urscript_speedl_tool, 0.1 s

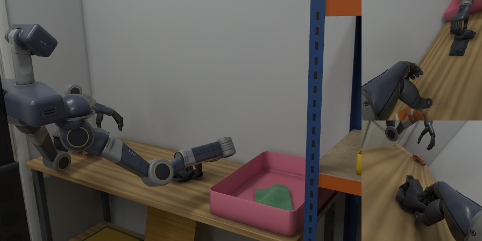R 3 698 1656, -26 92 28, -62 -38 68, 28, tips 15 23 124, 21 67 126, 4 65 126, -12 65 121, -28 90 109. L -340 559 1850, 13 99 4, -94 14 -32, 70, tips 15 -4 124, 21 -89 125, 4 -89 125, -13 -90 122, -28 -91 108. Base. Camera 1522, -1 28 96, 100 5 0

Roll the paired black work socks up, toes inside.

speedl(in_tool([0.000, 0.000, 0.000, 0.00, 0.00, 0.00]), a=5) # right
rq_move(201) # right
set_thumb([0.001, 0.014, 0.001]) # right
set_index([0.000, -0.012, 0.001]) # right
set_middle([0.000, -0.015, 0.001]) # right
set_ring([0.000, -0.015, 0.000]) # right
set_little([0.000, 0.000, 0.000]) # right
speedl(in_tool([0.000, 0.000, 0.000, 0.00, 0.00, 0.00]), a=5) # left
rq_move(70) # left
set_thumb([0.000, 0.000, 0.000]) # left
set_index([0.000, 0.000, 0.000]) # left
set_middle([0.000, 0.000, 0.000]) # left
set_ring([0.000, 0.000, 0.000]) # left
set_little([0.000, 0.000, 0.000]) # left
set_base([0.000, 0.000, 0.00])
